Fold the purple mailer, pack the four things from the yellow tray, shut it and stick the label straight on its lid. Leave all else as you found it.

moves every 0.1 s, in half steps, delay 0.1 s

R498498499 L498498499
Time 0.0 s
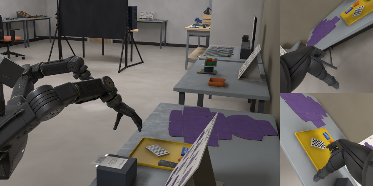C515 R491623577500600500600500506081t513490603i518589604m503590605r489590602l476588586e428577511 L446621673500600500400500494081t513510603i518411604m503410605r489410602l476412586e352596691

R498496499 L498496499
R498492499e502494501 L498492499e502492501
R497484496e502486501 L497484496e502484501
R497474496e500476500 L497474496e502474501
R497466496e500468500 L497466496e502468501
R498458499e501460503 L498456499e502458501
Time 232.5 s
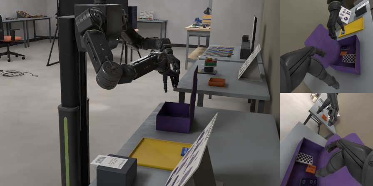C515 R541603669515599505563486576067t512500605i520579606m505579605r492534556l482533550e468572596 L548597721508598484452518586081t513511603i520411604m505411605r492466555l482467550e492563810

R442482377513536501500
R442488377512534500500
R446492383509530500500
R460494416506520501500
hold
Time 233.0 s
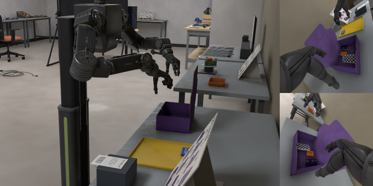C515 R529599644517598510581480556067t512500605i520579606m505579605r492534556l482533550e445558580 L547597721508598484452518586081t513511603i520411604m505411605r492466555l482467550e492563810

hold
hold
hold
hold
hold
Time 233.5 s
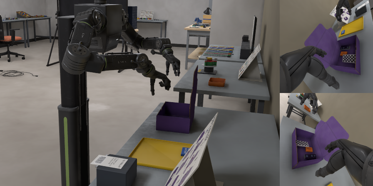C515 R527599638517598511583480552067t512500605i520579606m505579605r492534556l482533550e440553577 L548597721508598484452518586081t513511603i520411604m505411605r492466555l482467550e492563810

hold
R496500498 L496500503
R496500498
hold
hold
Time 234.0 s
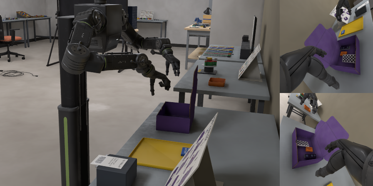C515 R526599638517598511583480552067t512500605i520579606m505579605r492534556l482533550e440552577 L547597721508598484452518586081t513511603i520411604m505411605r492466555l482467550e492563810

hold
R519502462497510501500t500499500i500501500
R538504423496518503500t500504500i500499500m500497500r500500499
R555506391494524506500t500500499i500499500m500499500r499500500
R559508384494526506500t500502500i500499500m500498500
R562514383492530507500t500509500i500495500m500495499r500501498l500500498
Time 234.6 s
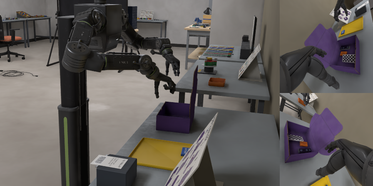C515 R533600626516598507588483544064t512501605i520579606m505577605r492533555l482533550e441551576 L547597721509598484452518586081t513511603i520411604m505411605r492466555l482467550e492563810

R561520385492532507500t500501500i500501500m501500500r500501500l501500500
R560528387490534506500t500498500i500500499m500502500 L497498501
R558538390489536508500r500500501l500500501
R555552396489540508500
R551564403488544509500
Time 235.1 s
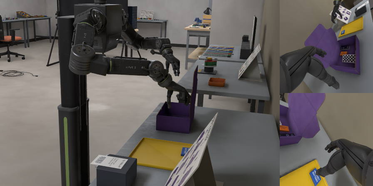C515 R546606601511599499597490523064t512501605i520578605m505578605r492534555l482533550e446553578 L547597721509598484452518586081t513511603i520411604m505411605r492466555l482467550e492563810

R544578417488546509500
R537590433488546509500
R526604453488546509500
R517606468488542509500
R509580484489530508500
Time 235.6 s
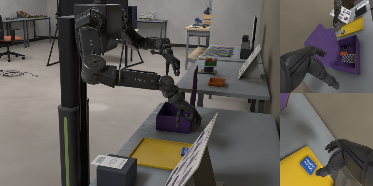C515 R554624585501599490600498491065t512501605i520578605m505578605r492534555l482533550e456564585 L547597721509598484452518586081t513511603i520411604m505411605r492466555l482467550e492563810

hold
R499514502496506500500
hold
hold
hold
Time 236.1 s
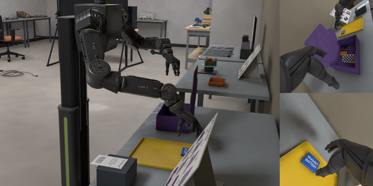C515 R555632584498599486598500481065t512501605i520578605m505578605r492534555l482533550e460570590 L547597721509598484452518586081t513511603i520411604m505411605r492466555l482467550e492563810

hold
hold
R500496500 L499500502
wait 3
R498534499500502500500t500501500i500497501m500497500
R496566498499504502500t500503500
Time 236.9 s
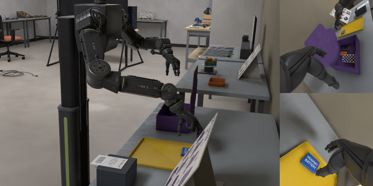C515 R555631584498599486598499481065t512501605i520578605m505578605r492534555l482533550e460570590 L547597721509598484452518586081t513511603i520411604m505411605r492466555l482467550e492563810

R496588498499506502500
R496584500t500503500i500497500
R497568501500502500500t500500499i500499500
R497552501t500503500m500497500
R497530501t500511500i500496500m500494499r500500498l501500498
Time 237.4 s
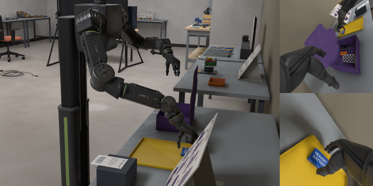C515 R555646583497599486598500479058t513504605i520574606m505575605r492534555l482533550e464575597 L548597721508598484452518586081t513511603i520411604m505411605r492466555l482467550e492563810

Rt500500501i500501500m501500500r500499500l501500500
Rt500497500
Rr500500501l500500501
hold
hold
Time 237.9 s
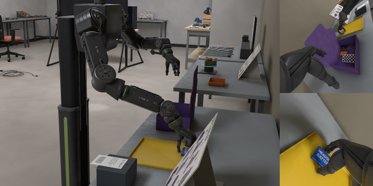C515 R555650584497599486598499479057t512505605i520574606m506574605r492533555l482533550e465577598 L547597721509598484452518586081t513511603i520411604m505411605r492466555l482467550e492563810

hold
Rt500502500i501499500m499497500
Rt500504500i500496500m499495500
hold
Rt500504500i500495500m500495500
Rt500504500m500495500
Rm500495500
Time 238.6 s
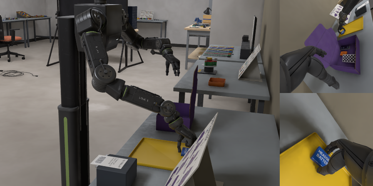C515 R555650583498599486598499479051t513507605i519573605m505569605r492534555l482533550e465577598 L547597721509598484452518586081t513511603i520411604m505411605r492466555l482467550e492563810

Rt500504500i500495500m500495500
Rt500504500m500495500
Rt500499500m501500500
Ri501495500m500501500
Ri501495500
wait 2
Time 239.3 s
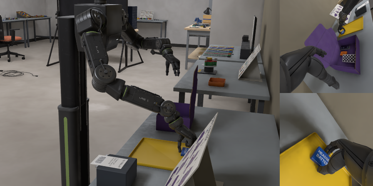C515 R555650583498599486598499478048t513508605i520571605m505566606r492534555l482533550e465577598 L547597721509598484452518586081t513511603i520411604m505411605r492466555l482467550e492563810

Ri500494501
hold
Rt500503500i500498500m500497499
Rt501511499i500494499m500494498r500500498l500500499
Rt501518498i499491499m500491498l500500498
R497498501t501518497i499489499r500500497l501500498e503494495
R497468501t501518497i499490500m500488498l501500498e495484481
R497428501t500518497i500493500m500486497r500500498l501500498
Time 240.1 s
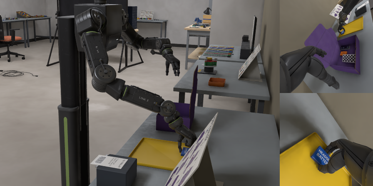C515 R555650584497599486598500478040t513513605i519566605m505565605r492534553l482533548e465576598 L547597721508598484452518586081t513511603i520411604m505411605r492466555l482467550e492563810

R497388501500498500500m500485496r500500498 L498498499
R495370504503494499500r500500498l500500498
R491366513505480496500
R486370522508468493500t500519496r500500498l500500498
R479384539510458490500
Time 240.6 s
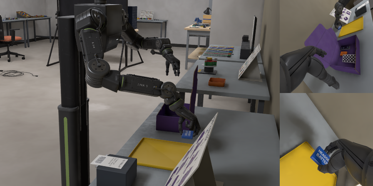C515 R555627585499599487599499484040t513512605i520565605m505564606r492534550l482533546e459569589 L547597721508598484452518586081t513511603i520411604m505411605r492466555l482467550e492563810

R470398554512454491500
R463414575512452491500i500495499r500501498l500501499
R460430592511452492500
R463452612507452495500
R466470628505452496500
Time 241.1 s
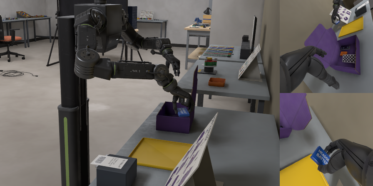C515 R549608598509599495598492517040t513512605i520565605m506564606r492534548l482534544e450558580 L547597721508598484452518586081t513511603i520411604m505411605r492466555l482467550e492563810

R470482637504452497500
R471488639502452496500r499501499l500501499
R473490640502452496500
R470492641502452496500
R472490642502452496500
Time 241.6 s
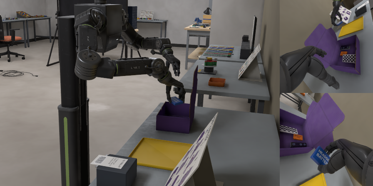C515 R543605626512599500587489548040t513512605i520565605m506564606r491535547l482535543e451559581 L548597721508598484452518586081t513511603i520411604m505411605r492466555l482467550e492563810

R473490640501452498500
R475492637501452498500
R479498633499452497500
R492514614496452498500
R504530591491452500500
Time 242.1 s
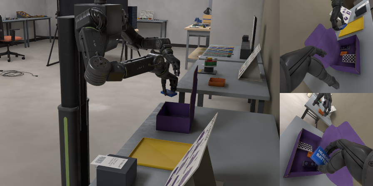C515 R539604655514599504565488575040t513512605i520565605m506564606r491535547l482535543e460566587 L548597721508598484452518586081t513511603i520411604m505411605r492466555l482467550e492563810

R513550567488452500500
R516562550486452501500
R512576536487454499500
R507588524487456499500
R501606514491468500500
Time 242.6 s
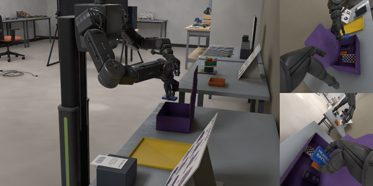C515 R542616668512599499535496593040t513512605i520565605m506564606r491535547l482535543e473571597 L548597721508598484452518586081t513511603i520411604m505411605r492466555l482467550e492563810

R499620506493480501500
R496630503
R496626500498496499500
R496608500
R496580498
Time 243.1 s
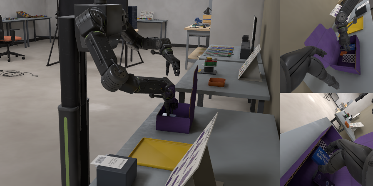C515 R542642669512599497523500597040t513512605i520565605m506564606r491535547l482535543e475577606 L548597721509598484452518586081t513511603i520411604m505411605r492466555l482467550e492563810

R496548498
R496522498
hold
hold
Rt501512497i499491499m500493499r500501500
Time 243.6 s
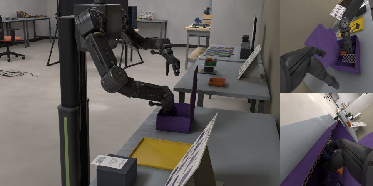C515 R542650669513599497523500597019t513526602i520563605m505553603r491535547l482535543e475580610 L547597721509598484452518586081t513511603i520411604m505411605r492466555l482467550e492563810

Ri499490499m500495500
Rt500504500i499490499m500495500
Rt500505500i499493499m500494499
Rt500505499i500494499m500495499 L497498496
Rt501507498i500494499m500495499
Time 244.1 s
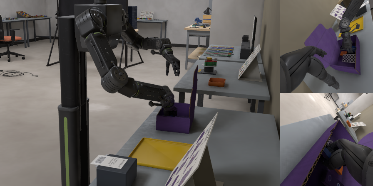C515 R542650669513599497523500597005t514534601i519555604m505547603r491536547l482535543e475581610 L548597721508598484452518586081t513511603i520411604m505411605r492466555l482467550e492563810

Rt501507498i500493499m499495499
Rt500507498 L496498498
Rt500507498i499492499m499495498
Rt500508497m500495498
Ri499492498
R498500499499496502500t500509497i499491498m500495498
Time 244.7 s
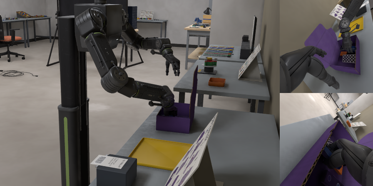C515 R542650669513599497523500597001t514536601i519553605m504545604r491536547l482535543e475580610 L547597721508598484452518586081t513511603i520411604m505411605r492466555l482467550e492563810

R503498506502484505500
R505498512502476508500
R508500518503470511500
R508502518503472511500
R506502517502474508500t499510496i500494498m500497499
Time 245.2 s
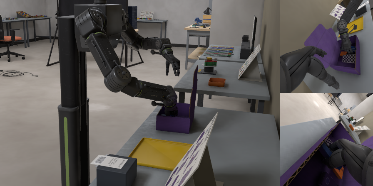C515 R543650671509600500512499599000t514535602i519551605m505543603r491536547l482535543e479580613 L547597721508598484452518586081t513511603i520411604m505411605r492466555l482467550e492563810

R504502514502482505500
R501502507501490503500
hold
hold
hold
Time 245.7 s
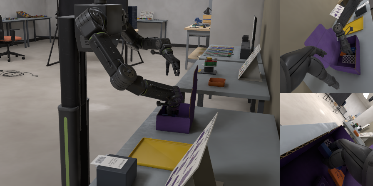C515 R544650673504600502499498600000t514535602i520550604m505542603r491537547l482535543e484579618 L547597721509598484452518586081t513511603i520411604m505411605r492466555l482467550e492563810

R498498499500500500500
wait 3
R497500501501502498500i499496499m500498499
R497500501501504498500t499504499i500498500m500499500
R497500501499506497500t500499500i500501500m500501500
R498500499499508497500t500499500
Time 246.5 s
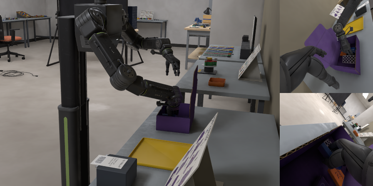C515 R544650674505600502500498600000t514534602i520551605m505543604r491537547l482535543e484579617 L547597721508598484452518586081t513511603i520411604m505411605r492466555l482467550e492563810

R497500496499508497500t500499500i500502500m500502500
R497500494499508497500t500498500i500503500m500503500
R497498494499506497500t500496500i500505500m500506500
R497498494499506497500t499486501i500513500m500518500r500499504l500499501
R497498496499506497500t498476501i500521500m500522500r500499503l500498504
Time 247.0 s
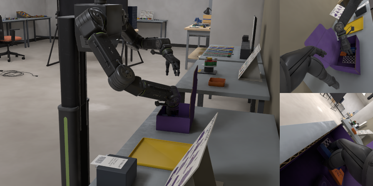C515 R544650673507600501506498600009t514530602i520555604m505548604r491536547l482535543e482580616 L547597721508598484452518586081t513511603i520411604m505411605r492466555l482467550e492563810

R496498495498508499500t498473501i500521500m500528499r500498506
R496498495498508499500t499478501i500518500m500522500r500500503l501498503
R497498494499508497500t500484501i500513501m500522500r500501503l501499502
R498498495499506497500i500506501m500510501r500500502l501499502
R498498495499506497500t500497500i499500500m500504501
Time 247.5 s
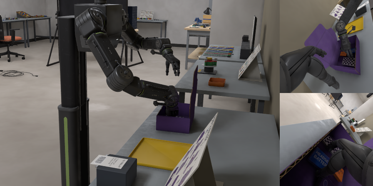C515 R543650672508600500511499599074t513498605i520584605m505583604r491535553l482532547e480580614 L547597721508598484452518586081t513511603i520411604m505411605r492466555l482467550e492563810

R497498496499508497500i500498500
R496498495499508497500m500498501r500500501l500501501
R497498494499508497500m500498500r500500501
R495500493498506499500m500498500
R497500494499506497500r500499501l500500501
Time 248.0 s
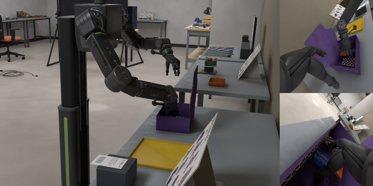C515 R543650671510600499516500599074t513497605i520583606m505583605r491535555l482533549e479580613 L547597721508598484452518586081t513511603i520411604m505411605r492466555l482467550e492563810

R496498495499506497500
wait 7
R496500498
hold
hold
R498498499
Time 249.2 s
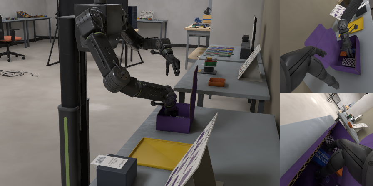C515 R543650670511599498519500598073t513497605i520583606m505583605r491534556l482532550e477580611 L547597721508598484452518586081t513511603i520411604m505411605r492466555l482467550e492563810

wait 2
R498466499
R498432499
R498398499
R498382499500502500500
R498374499502506501500
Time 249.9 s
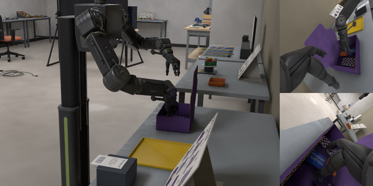C515 R543641670511599498519500598073t513497605i520582606m505583605r491534556l482532550e477578608 L547597721508598484452518586081t513511603i520411604m505411605r492466555l482467550e492563810

R497374496504512500500
R495388493509522500500
R492406486512532500500
R487422479512540500500
R482432470513542501500
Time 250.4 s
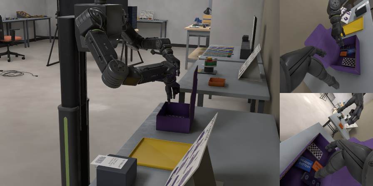C515 R543617669511599500530497595073t513497605i520582606m505583605r491534556l482532550e476571599 L547597721508598484452518586081t513511603i520411604m505411605r492466555l482467550e492563810

R478440461514544499500
R474446452514544499500
R468454441513544498500
R463460434513542498500
R457468424513542498500
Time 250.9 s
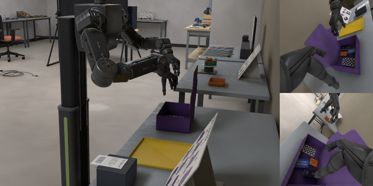C515 R539604661513599505558488580073t513497605i520582606m505583605r491534556l482532550e464568590 L547597721508598484452518586081t513511603i520411604m505411605r492466555l482467550e492563810

R453476415514542499500e411446446
R449482406513542501500
R449488406512540500500
R463494431507528499500
R479496463
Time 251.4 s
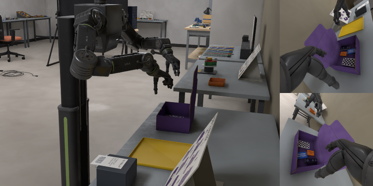C515 R529599643516598510580481557073t513497605i520582606m505583605r491534556l482532550e445557579 L547597721508598484452518586081t513511603i520411604m505411605r492466555l482467550e492563810

hold
R498500499
hold
hold
hold
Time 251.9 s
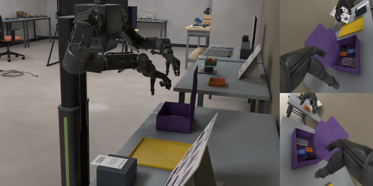C515 R527598639517598511583480552073t513497605i520582606m505583605r491534556l482532550e441553577 L548597721508598484452518586081t513511603i520411604m505411605r492466555l482467550e492564810

R496500500500502500500
L496500503
R497500501
hold
hold
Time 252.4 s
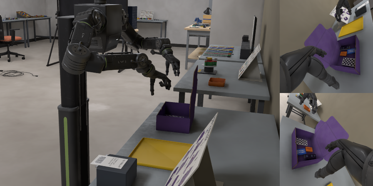C515 R527599639517598511583480551073t513497605i520582606m505583605r491534556l482532550e440553577 L547597721509598484452518586081t513511603i520411604m505411605r492466555l482467550e492563810

R511494492508512502500t500503500i500498500m500497500 L513496501494486506500t500497501i500505501m500503500
R526490487516526504500t500508500i500493500m500492500 L529492502489472512500t500492501i500511501m500508500
R537488479523536508500t500512500i500489500m500488500 L540490502482462515500t500488501i500514501m500512500
R541488479525540509500t500511500i500490500m500488500 L543488501481458517500t500489501i500512500m500512500
R541488479525540509500t500511500i500490500m500489500 L543490501481458517500t500489500i500511500m500512500
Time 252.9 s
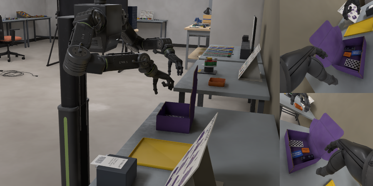C515 R531597636516597517590478537056t513506605i520574606m505573605r491534556l482532550e441554578 L552596721505598478438520576067t513501605i520424606m505420605r492466555l482467550e492565808

R539488478523540508500t500504500i500499500m500498500 L543490501481458517500t500488500i500511500m500512500
R539488478524540506500t501517497i499492499m500492498r500500498l500501499 L543490501482458515500t500489500i500504500m500511500
R539486478524540506500t500502500i500497500m500497500r500500499l501500500 L543490501482458515500t500496500i500504500m500505500
R538488480524540506500t500508499i500494499m500494499 L543490501482458515500t500497500m500503500
R538488480523540508500t499495501i500499500m500501501r500500501l500500501 L543490501481456517500m500502499
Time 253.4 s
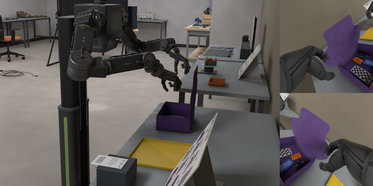C515 R540595632517594530598481506033t513519604i520565605m505563605r492534555l482533550e443560581 L561594721501594466416519551041t513488605i520434606m505435605r492466555l482467550e492572803

R538488480523540508500 L540490502481456517500t501486498i499507499m500508498r500500498l500500499
R539488478523540508500 L540490502481458517500t500499500i500501500m500501500r500500501l500499500
R539486478523540508500 L541490500482458515500t499500500r500500501l501500500
R540488481523540508500 L541492500482458515500t499505500m500496501r500500501l500500501
R541494484524540506500 L542496498483456518500
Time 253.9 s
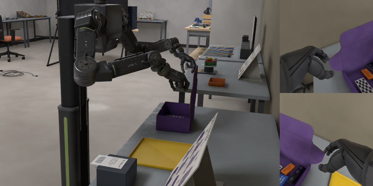C515 R549592628521589540596489474036t512515605i519564605m505564605r492534556l482533550e448567585 L571592720501589454403512520035t513484605i520437606m505437605r492466556l482467550e494578795

R543504489524540506500 L541504493483458518500t500501500i500499500
R545528506519534506500 L537530475485464515500
R546554523515528506500 L532554458487470511500
R540568536 L521570450
R528566536 L512568454496490503500
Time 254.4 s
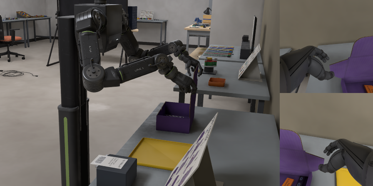C515 R559597628528584547587499450036t512515605i519564605m505564605r492534556l482533550e455575594 L579597715504583445400501493037t512486604i520436606m505436605r492466556l482467550e496585783

R514544528 L501546469
R503522515 L497522485
L496506495
hold
hold
